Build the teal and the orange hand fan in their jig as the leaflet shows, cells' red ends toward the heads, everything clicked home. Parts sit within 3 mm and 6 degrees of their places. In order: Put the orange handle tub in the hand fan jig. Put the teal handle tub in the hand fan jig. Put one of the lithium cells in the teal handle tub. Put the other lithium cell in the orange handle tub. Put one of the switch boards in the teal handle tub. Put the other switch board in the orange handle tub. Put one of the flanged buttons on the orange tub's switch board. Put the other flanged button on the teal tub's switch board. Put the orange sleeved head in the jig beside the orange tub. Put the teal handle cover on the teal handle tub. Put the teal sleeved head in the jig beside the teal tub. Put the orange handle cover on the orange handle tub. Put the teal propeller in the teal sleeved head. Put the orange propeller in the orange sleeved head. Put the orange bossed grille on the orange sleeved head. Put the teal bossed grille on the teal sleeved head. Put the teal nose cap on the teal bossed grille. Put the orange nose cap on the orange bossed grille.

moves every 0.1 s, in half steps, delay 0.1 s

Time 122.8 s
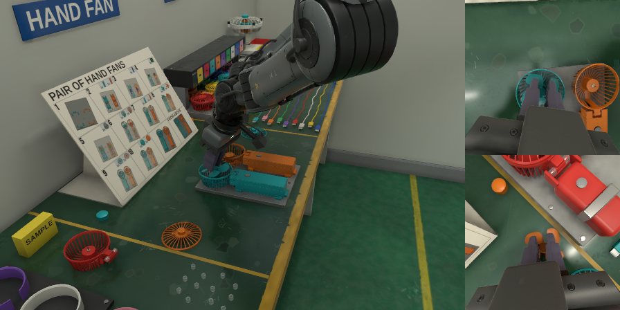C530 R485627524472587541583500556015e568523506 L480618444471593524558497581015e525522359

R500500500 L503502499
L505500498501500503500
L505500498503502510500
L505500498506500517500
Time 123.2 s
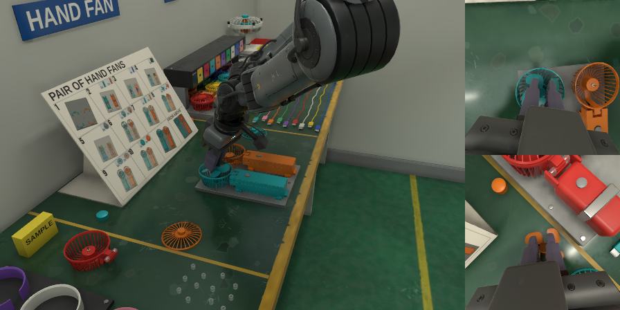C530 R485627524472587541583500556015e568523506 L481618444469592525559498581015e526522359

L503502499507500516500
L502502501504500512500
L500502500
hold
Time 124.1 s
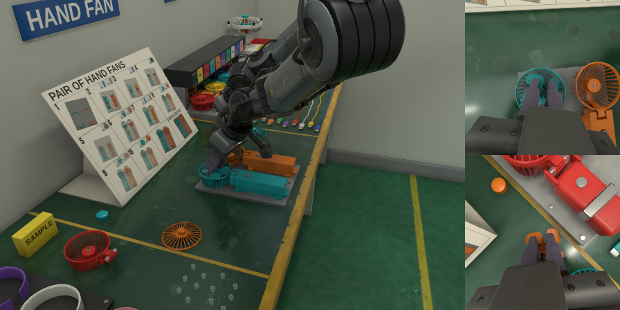C530 R485627524472587541583500556015e568523506 L481619443459587528559501581015e527522358

L501520496
L501524496
L501524496
L501526496
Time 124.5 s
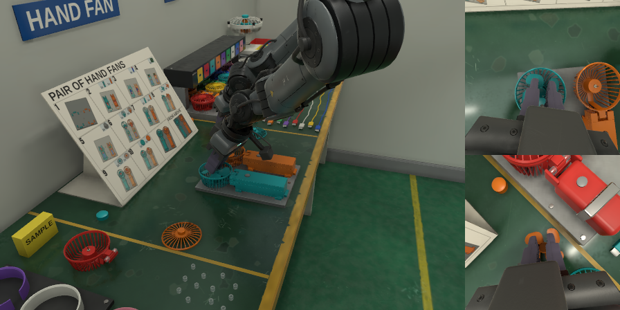C530 R485628524472587541583500556015e568523506 L481619444459586529558501581015e527522359

L501524496
L501516496
L501508498
L501506498
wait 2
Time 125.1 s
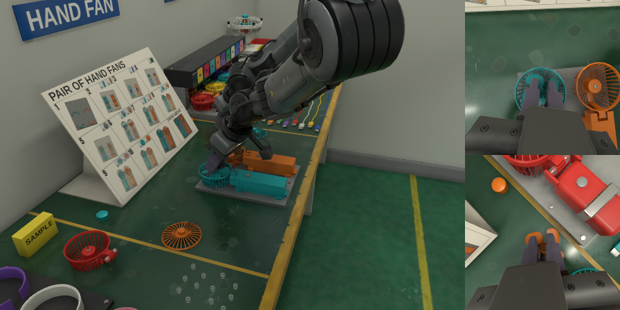C530 R485628524472587541583500556015e568523506 L481619444459587529559501581015e527522359

L501504498
L500502500500502500510
L500500500500502500508
hold
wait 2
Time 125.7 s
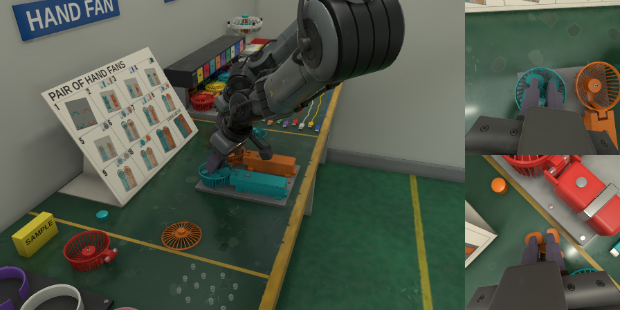C530 R485627524472587541583500556015e568523506 L481619444459587529559501581015e527522358

hold
R500498500 L501498498
R500482500 L501486498
R501466498 L499474497
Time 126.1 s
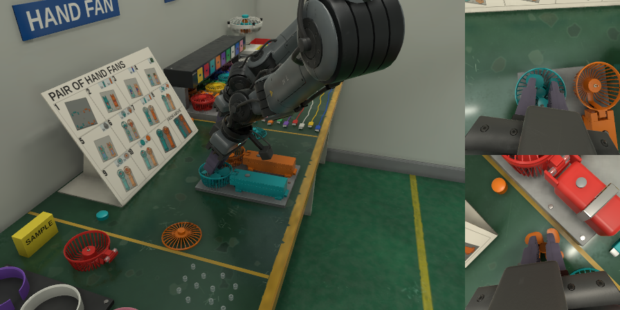C530 R485627524472587541583500556015e568523506 L481619443459587529559501581023e527522358

R502464490e520492514 L496472488499498497500
R502466479500498500500 L491478473495496496507
R503472465500496500500 L483488455494494493500
R505478450500494500500 L480496441493492486500
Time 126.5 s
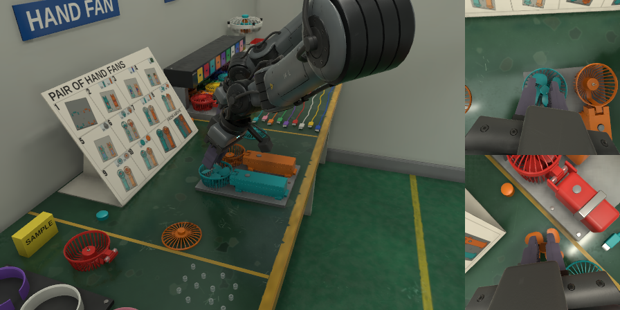C530 R485619522471587541582500557015e572521508 L480613440460588527558501581023e528520354

R505484429500490500500 L476502420487488478500e489488461
R507486412500488500500 L472508407485484473500
R507488395500484500500 L470510398483480467500
R510488383500480500500 L471510394482480465500
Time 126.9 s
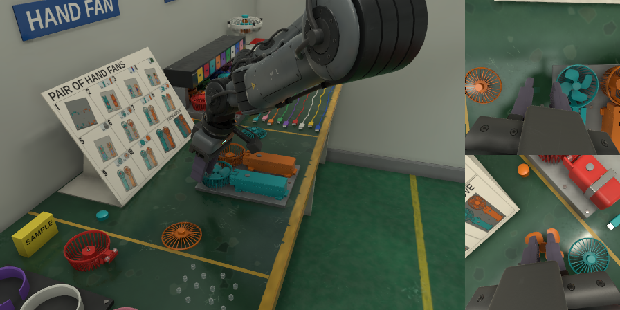C530 R486615507469587539578500563015e574521505 L474613424472595516551500586030e526518346

R512486378499480502500e496504462 L471508398485482468500
R510486381499482502500e492504460 L475508406487484473500
R508490398500486500500 L481506428493488480500
R506496419500490500500 L485504451496494488500
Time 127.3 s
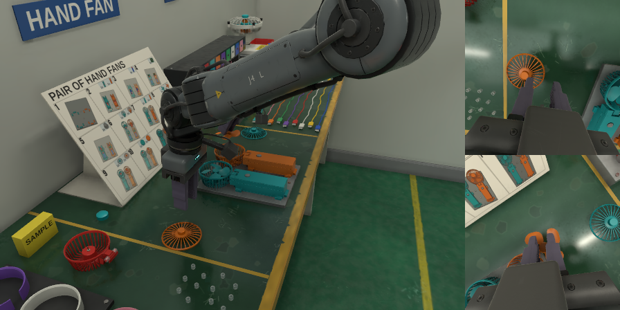C530 R489612481463587533568501573015e573522496 L468615401494600502538501593030e531517348

R505504448500494500500 L492502476
R504510474500496500500
R499508491 L500500500
R499504497
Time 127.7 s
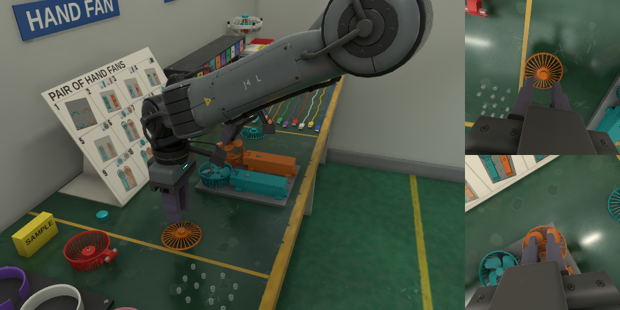C530 R489613468461586531564501577015e571523489 L466616395500600500535500594030e532518352

hold
hold
R499510502493500484500 L499514502
R497520501489500472500 L499530502
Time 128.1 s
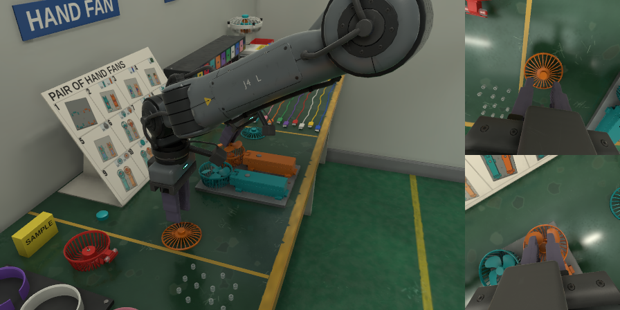C530 R489613467461587531564501577015e571523489 L466616395500600500535500594030e532518351

R496520500493500480500 L499540502
R500516500497500492500 L500544500
R503510499 L504536500
R499506502 L499524502500500500478
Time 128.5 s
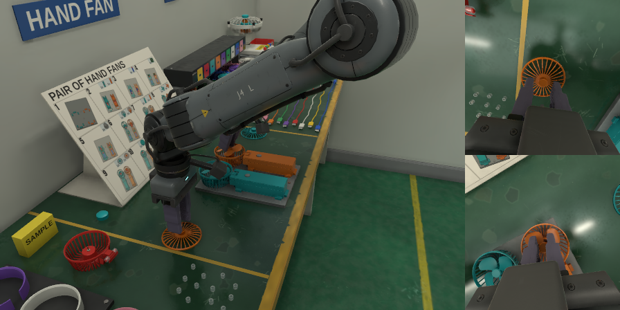C530 R489617467473593526563496577015e568523488 L466624395500600500535500594030e528519352

R500504500 L500512500
R501502498
R503502499 L500500500
R505502498501500503500
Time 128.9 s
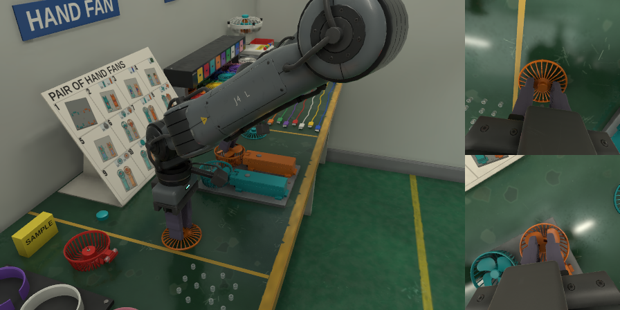C530 R489618468473593526563497577015e568523488 L466627395500600500535500594021e527520353

R505502498504500510500
R505502498507500516500
R503500499506500517500
R500502500504500512500
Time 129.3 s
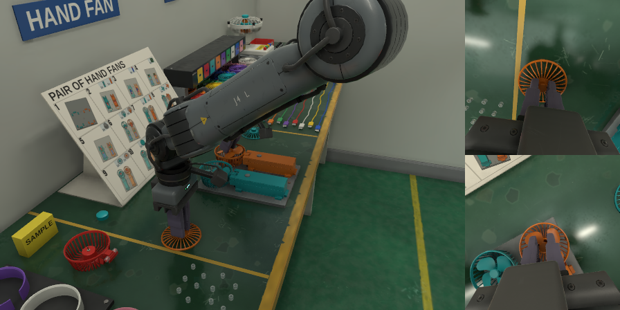C530 R490618467466590529564499577015e569523487 L466627395500600500535500594014e526520353

R500502500502500507500
R500500500501500503500
hold
hold
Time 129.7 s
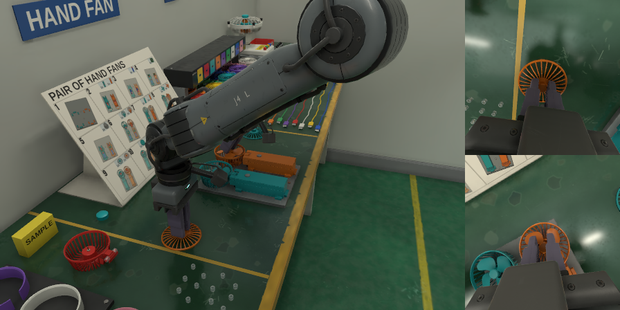C530 R490618467461587531564501577015e570523487 L466627395500600500535500594014e526520353

R500508500
R500516500
R502516501
R502522501
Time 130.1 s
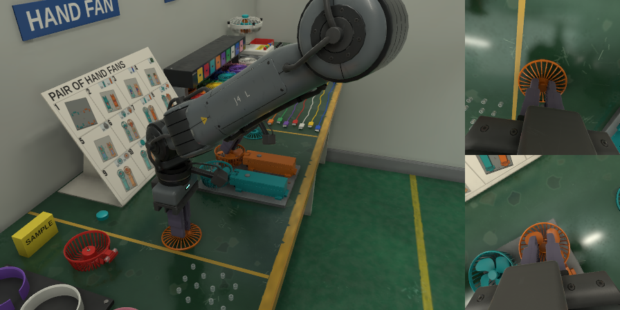C530 R490619467461587531564501577015e570523486 L466627395500600500535500594014e526520353

R504524501
R504526501
hold
hold
